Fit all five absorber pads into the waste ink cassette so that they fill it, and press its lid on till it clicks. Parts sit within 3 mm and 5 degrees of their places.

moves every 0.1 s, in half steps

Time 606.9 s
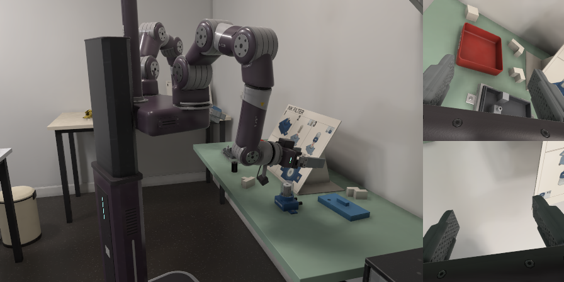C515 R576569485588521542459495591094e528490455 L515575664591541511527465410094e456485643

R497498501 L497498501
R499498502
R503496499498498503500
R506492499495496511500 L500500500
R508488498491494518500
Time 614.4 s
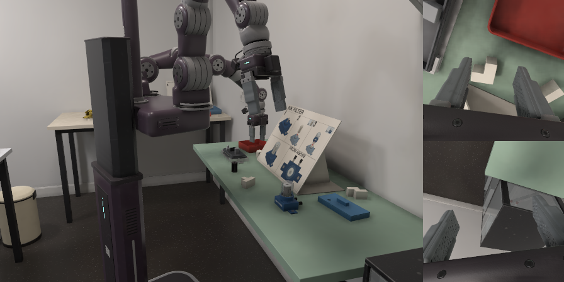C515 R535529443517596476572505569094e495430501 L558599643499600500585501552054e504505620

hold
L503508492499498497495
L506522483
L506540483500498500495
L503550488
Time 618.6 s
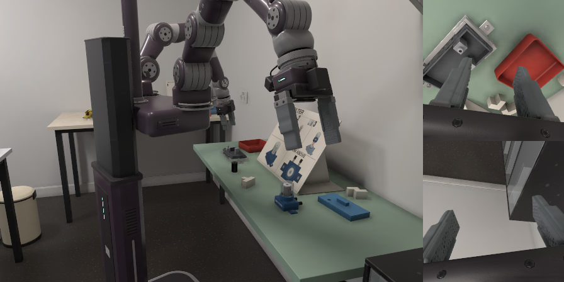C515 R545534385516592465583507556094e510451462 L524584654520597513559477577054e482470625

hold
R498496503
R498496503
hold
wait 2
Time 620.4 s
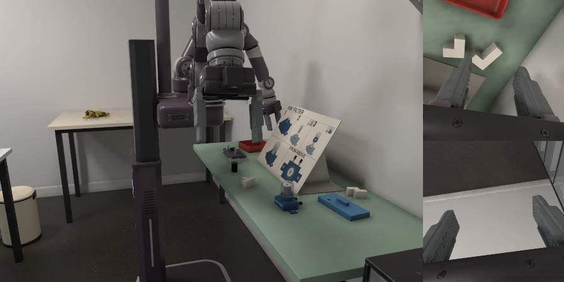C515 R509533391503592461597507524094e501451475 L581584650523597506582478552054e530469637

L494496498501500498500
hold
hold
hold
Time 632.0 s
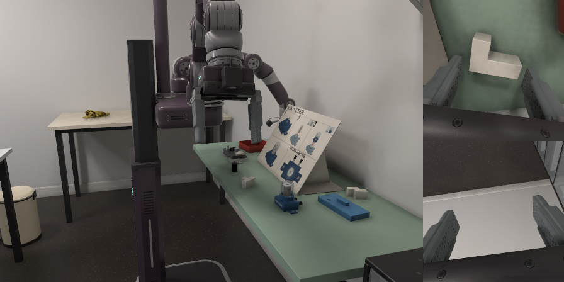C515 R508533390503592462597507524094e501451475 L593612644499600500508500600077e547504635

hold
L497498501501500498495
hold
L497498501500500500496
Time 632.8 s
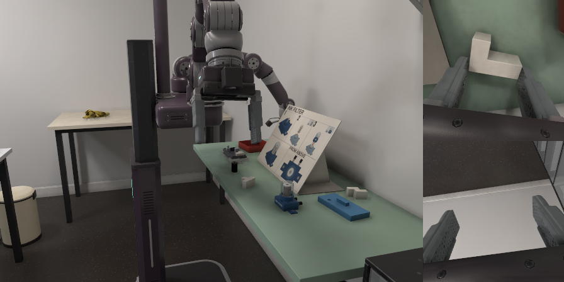C515 R508533390503592462597507524094e501451475 L594612644501600500508500600063e547503636

hold
L499498502500500500495
hold
hold
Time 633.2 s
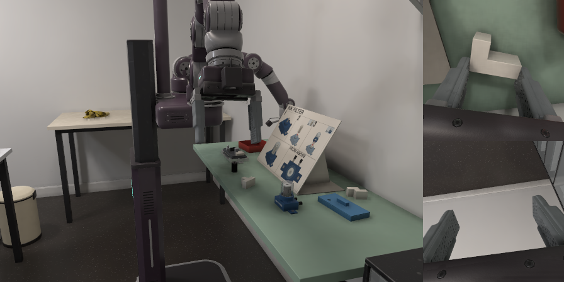C515 R508533390503592462597507524094e501451475 L594612644500600500508500600058e547503635

hold
L497484501
L498464503
L505442522502492494500
L509428546502480485500
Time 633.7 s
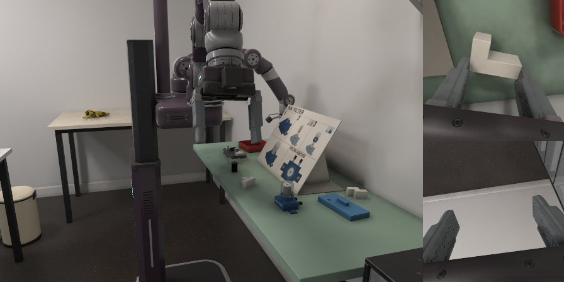C515 R508533390503592462597507524094e501451475 L594605646503600501506499600057e546497636

L502418575503460469500
L487418596505442458500
L460422600501428465500
L433430590493420477500
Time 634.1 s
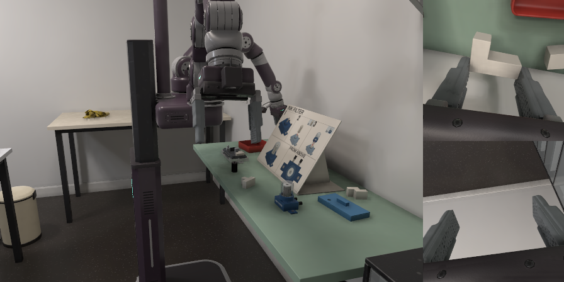C515 R508533390503592461597507524094e501451475 L592588664526596509466501594057e535478644

L407446569486416491500
L385464547480412502500
L371482520476412508500
L364500494473416513500
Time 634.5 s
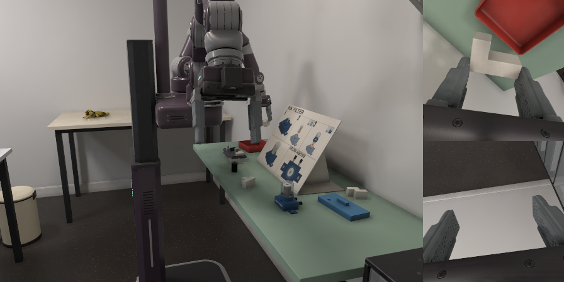C515 R508533390503592462597507524094e501451474 L568579674522597512416512553057e522465649

L367516470475420517500
L374528453477426521500
L383542438482434517500
L395552431488444511500
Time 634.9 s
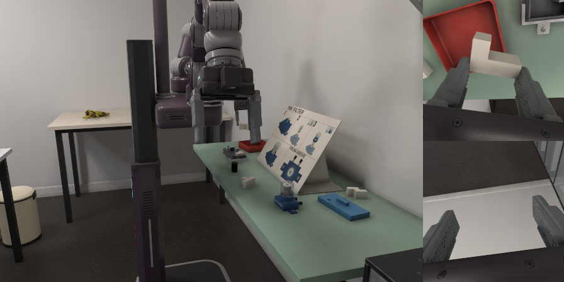C515 R508533390503592462597507524094e501451474 L541585665506600504400506499057e517462649

L411556434492458509500
L429554441494472506500
L451546457496484502500e521534501
Re499498497 L473532476498492503500e526526507
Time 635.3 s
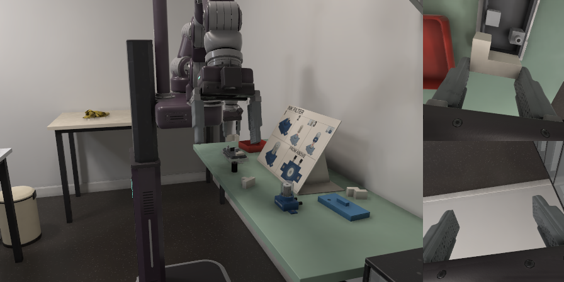C515 R508533390503592462597507524094e501451474 L526596653501600501403501475058e519469649

L488518490e517514504
Le504506500
hold
hold
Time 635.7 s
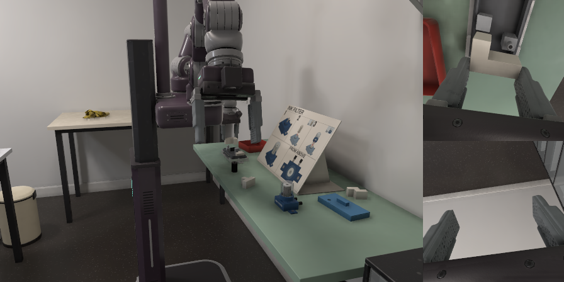C515 R508533390503592461597507524094e501451474 L524598651500600500403500474058e521471649

hold
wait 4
L501500503
hold
hold
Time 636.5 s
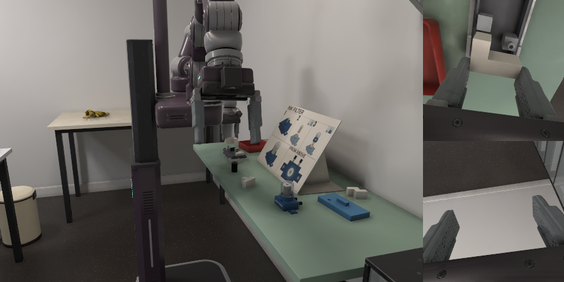C515 R508533390503592462597507524094e501451474 L525598651500600500403500474058e521471649

hold
L498502503
L498506506
L500508507498498499500
L500508504
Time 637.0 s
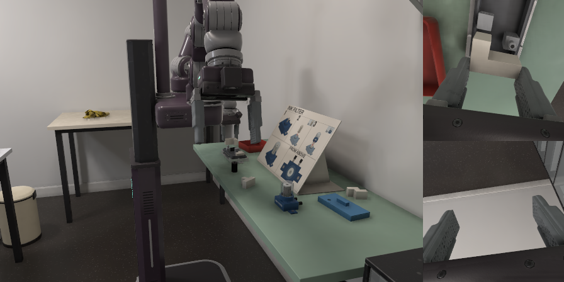C515 R508533390503592462597507524094e501451474 L525599652500600500404500473058e521472650

L500510504
L501510503
L501510503
L499510502
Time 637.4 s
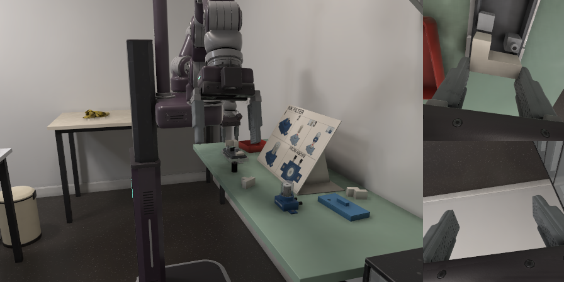C515 R508533390503592462597507524094e501451474 L525602652500600500404500473058e522474651

L499510502
L499510502
L499510502
L499510502
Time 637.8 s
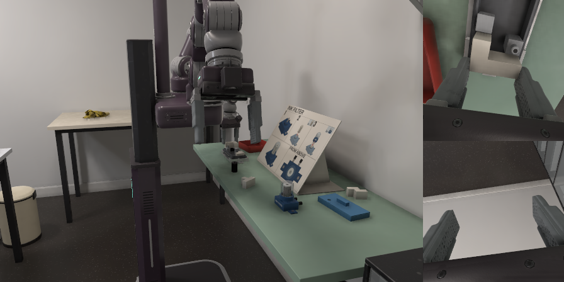C515 R508533390503592462597507524094e501451474 L525604652500600500404500473058e523477652

L499508502
L499508502
L499510502
L499512502
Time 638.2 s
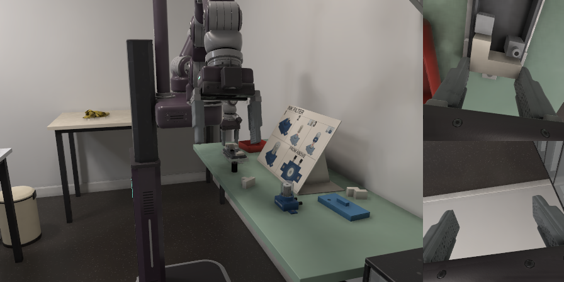C515 R508533390503592462597507524094e501451474 L525606652500600500404500473058e524479652

L499510502
L499510502
L499510502
L500510500
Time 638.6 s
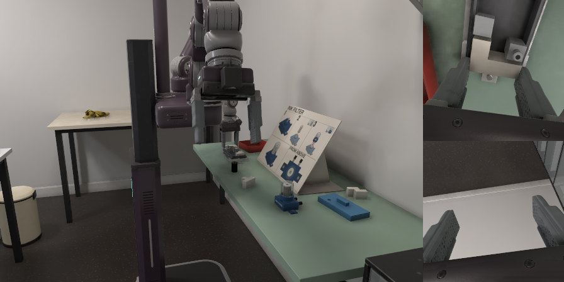C515 R508533390503592462597507524094e501451474 L525609652500600500404500473058e525481653

L500506500500500500510
L499502502500500500505
hold
hold
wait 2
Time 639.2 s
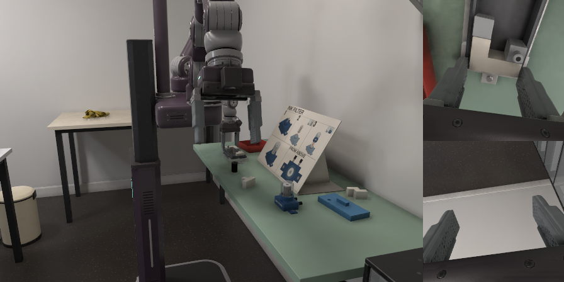C515 R508533390503592462597507524094e501451474 L525609652500600500404500473063e525482653

L501484503
L501470503
Re500502500 L499478502e507478507
Re500504500 Le524494518
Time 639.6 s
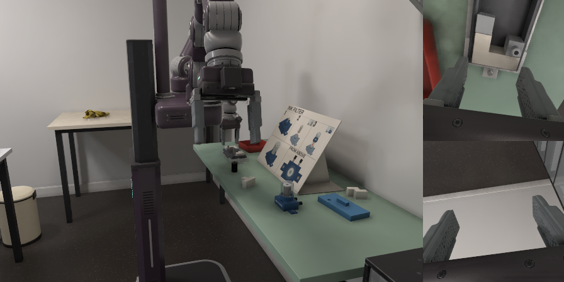C515 R508533390503592462597507524094e501451474 L525605652500600500404500473063e525478653

Le528500520
Le526502519
Re500502500 Le529502518
Re499502502 Le537504524
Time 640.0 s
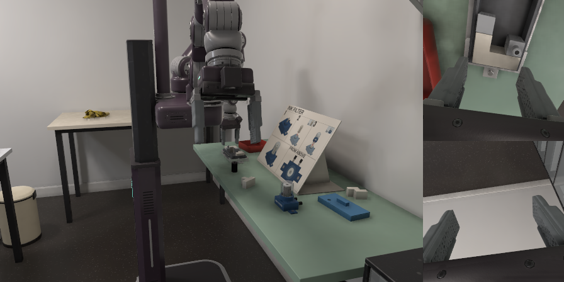C515 R508533390503592462597507524094e501451475 L525605652500600499404500473063e530478656

Le524504518
Le516502512
Re500502500 L502496504500502500511e517498511
L523474517502510497500
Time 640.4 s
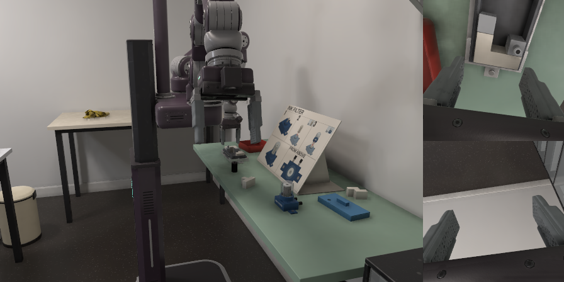C515 R508533390503592462597507524094e501451475 L525604653500600500403500475074e534478658

L542456531503516495500
L542460531502518497500
L531476522500518500500
L526484519499516502500
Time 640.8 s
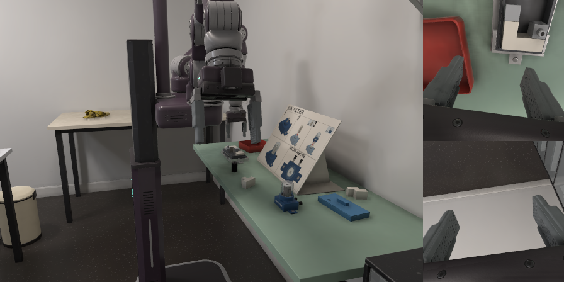C515 R508533390503592462597507524094e501451475 L534597658502600501401502488074e532470657

L525484521500516500500
L526484519500516500500
L525486521502516501500
L532484525502522501500
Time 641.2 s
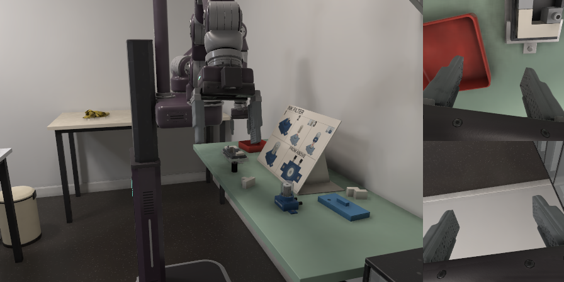C515 R508533390503592462597507524094e501451475 L540594662501600501400501501074e531468657

L560478540502542497500
L587474557504562493500
L600484566510572492500
L603500570511574493500
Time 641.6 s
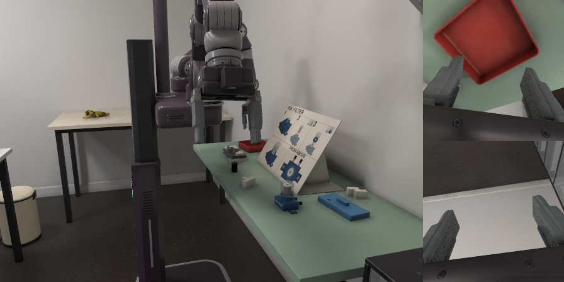C515 R508533390503592462597507524094e501451475 L559590674507600504411504545074e531468658

L601516569509570496500
L594528565505562503500
L582536554499550509500
L565536544494536513500
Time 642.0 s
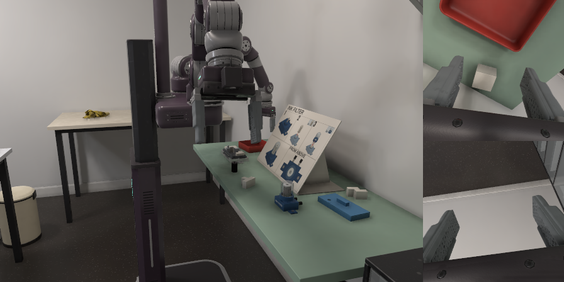C515 R508533390503592462597507524094e501452475 L578596687503600501438501578074e537483661

L542528531496522510500
L525518521498510503500
L511508509500504500500
hold
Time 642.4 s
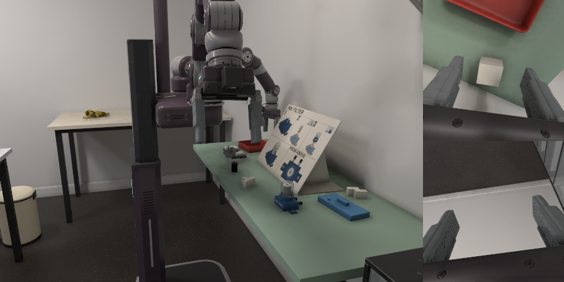C515 R508533390503592462597507524094e501451475 L584600690499600499444500583074e539496663

hold
hold
L501502503501500498495
L509510508
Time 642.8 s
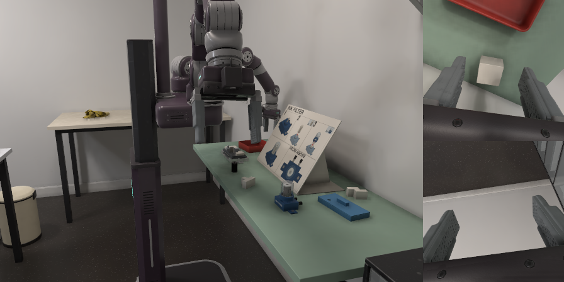C515 R508533390503592462597507524094e501451475 L584600690500600500444500583069e539496663

L516522512500498500495
L514538511
L511550509500500500495
L504544505
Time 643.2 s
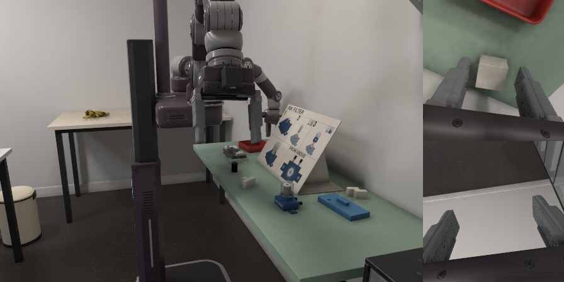C515 R508533390503592462597507524094e501451475 L587609692499600500444500583058e540508663

L499532502
L497516501
hold
L499498502
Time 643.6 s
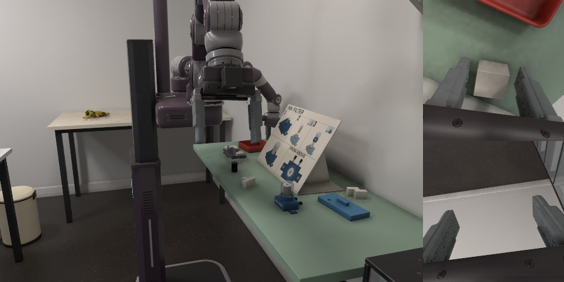C515 R508533390503592462597507524094e501451475 L587612692500600500444500583058e540513663

L499498502501500498495
hold
hold
L499498502500500500495
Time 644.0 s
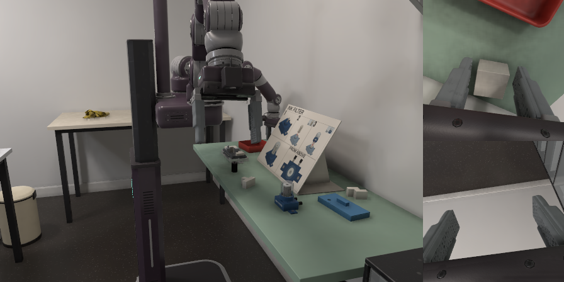C515 R508533390503592462597507524094e501451475 L587612692500600501444500583048e540512663

hold
hold
hold
L497500501498500499495
hold
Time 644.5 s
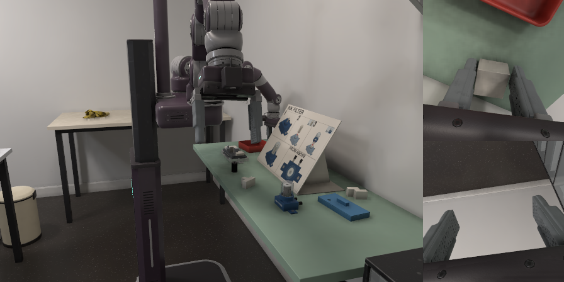C515 R508533390503592462597507524094e501451475 L587612692500600500444500583043e540512663

L497498501500500500495
hold
L499498502500500500495
hold
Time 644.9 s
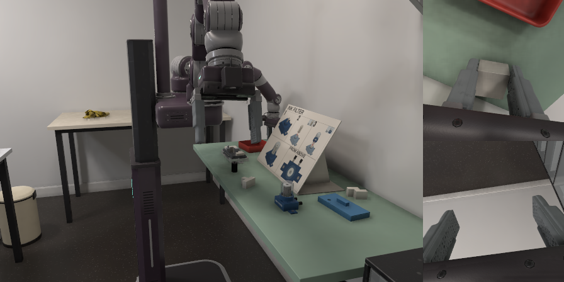C515 R508533390503592462597507524094e501451475 L587612692500600500444500583038e540512663

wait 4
L498498499
hold
hold
hold
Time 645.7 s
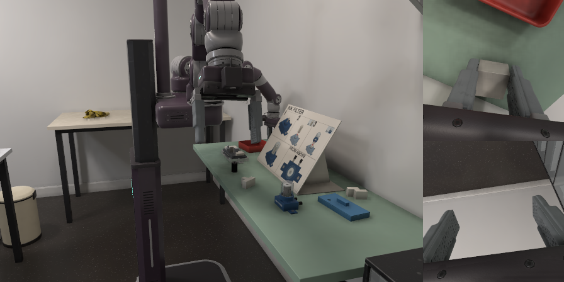C515 R508533390503592462597507524094e501451475 L587612692500600500444500583038e540512663

L497482501
L499462502502500497500
L499432502511502483500
L497408498519506470500
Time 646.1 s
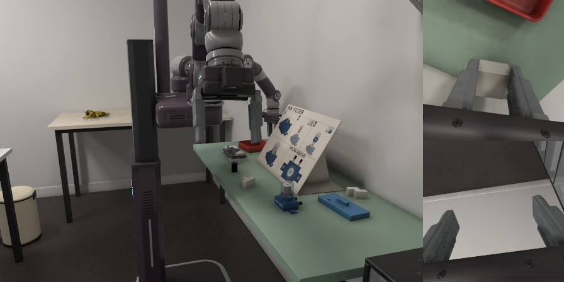C515 R508533390503592461597507524094e501451475 L588604693506600504444500583038e540500663

L486390484523514467500
L476388463522520473500
L471402434513526487500
L471424411506532499500
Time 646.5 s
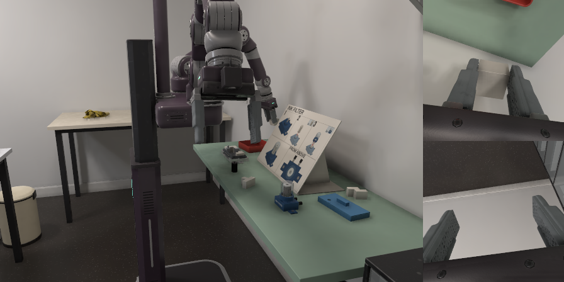C515 R508533390503592461597507524094e501451475 L584581685528595516457497590038e533469656

L480444393503538507500
L490460385502542508500
L495474388500540507500
L499484400500534507500
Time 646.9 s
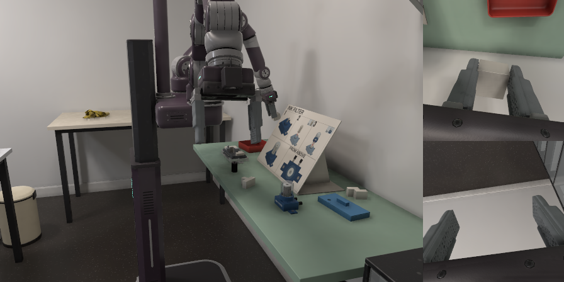C515 R508533390503592461597507524094e501451475 L581571661528595511484493599038e530457643

L499496426500524504500
L498504454499514502500
L497506479
hold
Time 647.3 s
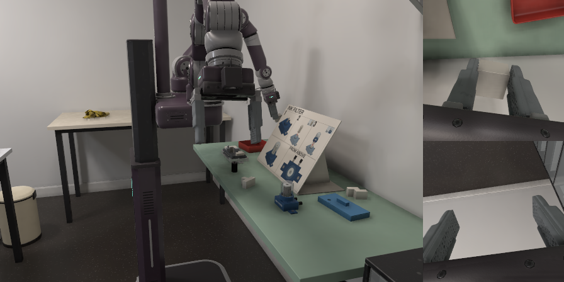C515 R508533390503592461597507524094e501451475 L580571650528596508496493600038e530456637

L500500500
L500498500500502500500
hold
hold
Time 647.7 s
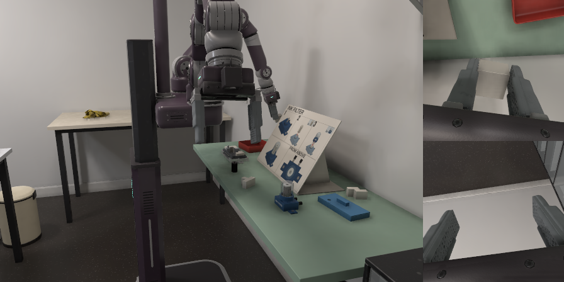C515 R508533390503592462597507524094e501451475 L580571649528596508497493600038e530456637

L498500503 B500500501
B497498508
B491493520
B484488535
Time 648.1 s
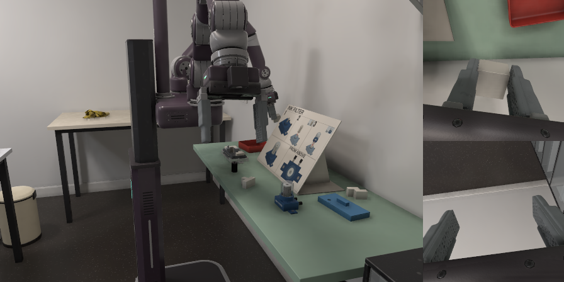C515 R513533390504592461596507527094e502451474 L577571652527596508494493600038e527456637

B479484548
B474480558
B471477566
B469476572
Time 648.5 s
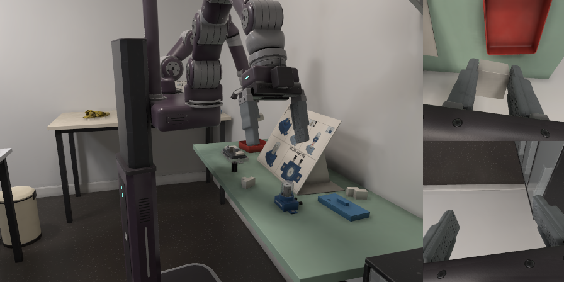C515 R534533388511592463590507542094e510452470 L554571657526596513477493597038e508456634

B469475574
B469475571
B471477566
B475480558
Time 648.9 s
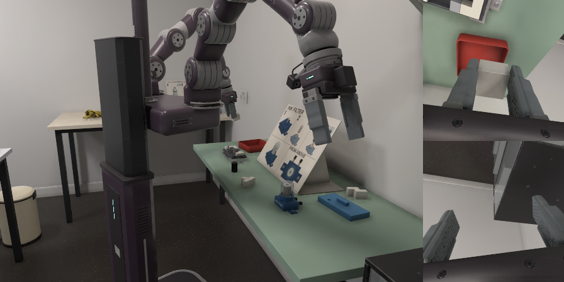C515 R562533392518592466579507561094e522451467 L524571659523596518457493590038e484456627

B480484548
B485489535
B491494520
hold
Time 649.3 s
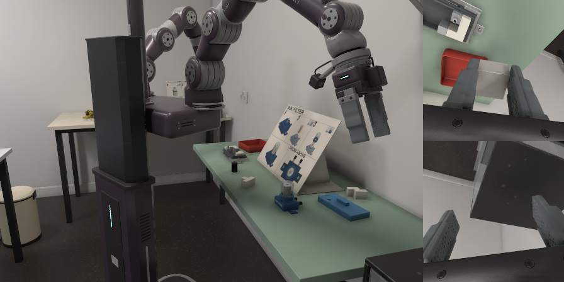C515 R576533396522592468572507569094e528451467 L509571657520596521448493585038e473456622

hold
hold
hold
hold
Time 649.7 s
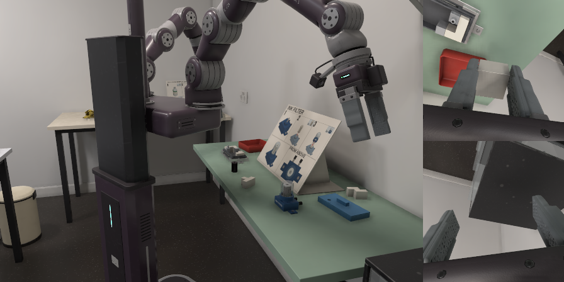C515 R576533397522592468572507569094e528451467 L509571658520596520447493585038e473456622

hold
hold
hold
L505494492500504500500
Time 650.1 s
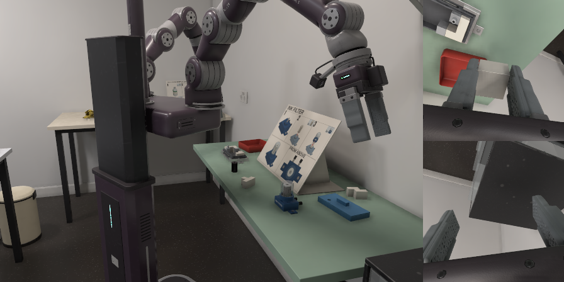C515 R576533397522592468572507569094e528451467 L509571658520596520448493585038e473456622

L518490479500508500500
L533492459499514502500
L546500442495518504500
L556524431493522507500
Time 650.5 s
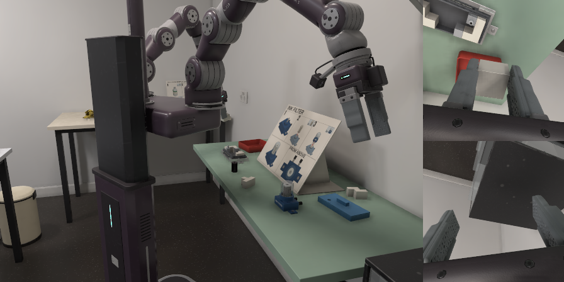C515 R576533397522592468572507569094e528451467 L516570650520596518456493589038e476455617

L557550429491524511500
L549574438489520514500
L537588450486516515500
L521588463485512519500
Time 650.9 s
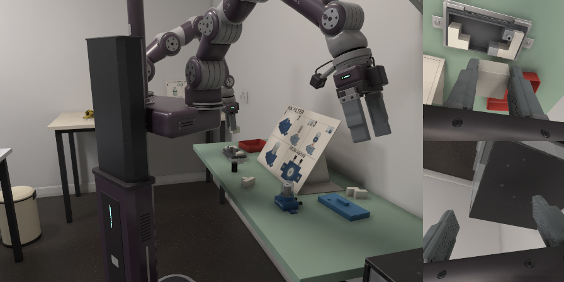C515 R576533397522592468572507569094e528451467 L527585636511599507470496595038e489468614

L511578476487508520500
L504556486491504514500
L501534491495502504500
L499516497497500501500
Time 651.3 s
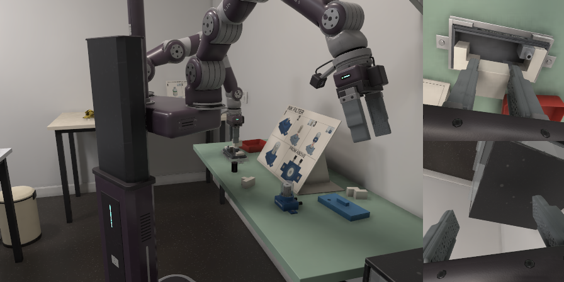C515 R576533397522592468572507569094e528451467 L529597632501600500474500597038e496481615

hold
L497498501
hold
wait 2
L496502500
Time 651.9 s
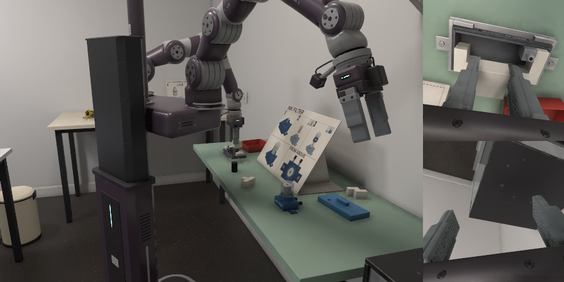C515 R576533397522592468572507569094e528451467 L529598632501600500474500597038e496482615

L496506500
L496508500503500499500
L497510501
L497510501
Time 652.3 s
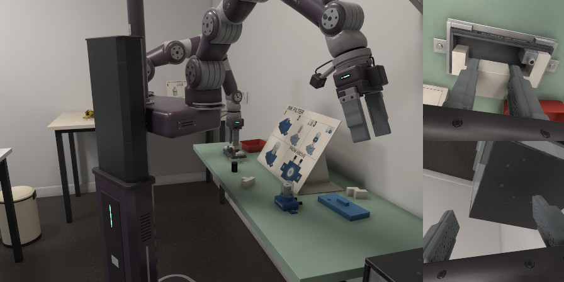C515 R576533397522592468572507569094e528451467 L528601632501600501474499597038e496483615

L497508501
L497508501
L497508501
L500508500
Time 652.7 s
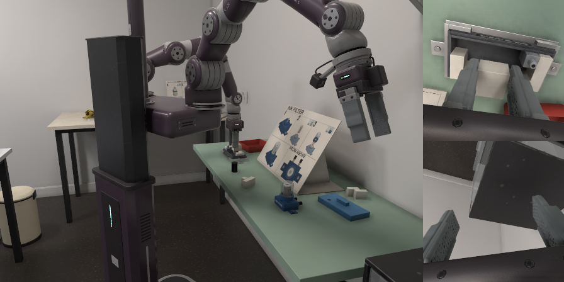C515 R576533397522592468572507569094e528451467 L528603632500600501474499597038e497485615

L502508501
L499510502
L497510501
L497508501
